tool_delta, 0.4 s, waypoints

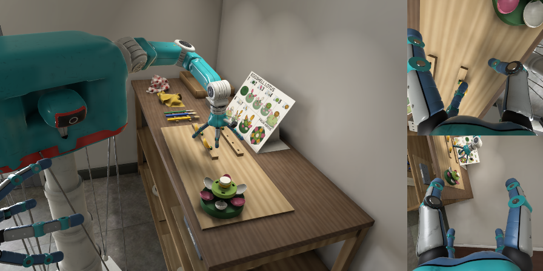R -206 340 322, 63 24 74, 76 -37 -53, 126, tips 0 -73 123, 72 0 123, 0 72 123, -72 0 123. L 103 610 1011, 8 100 -1, -9 0 -100, 55, tips 0 39 124, 96 0 108, 0 -29 124, -96 0 109. Base. Camera 769, 4 51 86, 100 -8 0

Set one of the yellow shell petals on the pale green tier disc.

R500500500500500500500 L477400536504505459485t500487500i500500501m500503500r500500500 B500500500
